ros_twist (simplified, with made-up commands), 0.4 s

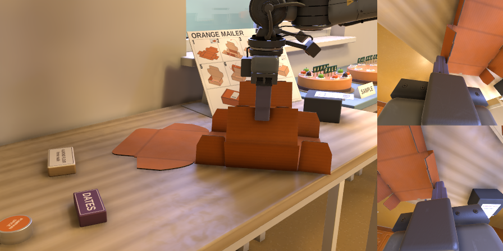R 342 -128 918, 0 4 -100, -6 -100 -4, 0. L 362 182 919, 0 -4 -100, -7 -100 4, 0. Base. Camera 404 945 1133, 14 -94 -30, -99 -14 0

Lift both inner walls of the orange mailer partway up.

right_twist: {linear: {x: -0.007, y: 0.105, z: 0.081}, angular: {x: 0.02, y: -0.02, z: 0.11}}
right_gripper: {position: 0.000}
left_twist: {linear: {x: -0.006, y: -0.111, z: 0.080}, angular: {x: -0.04, y: -0.01, z: -0.14}}
left_gripper: {position: 0.040}
cmd_vel: {linear: {x: 0.000, y: 0.000}, angular: {z: 0.000}}
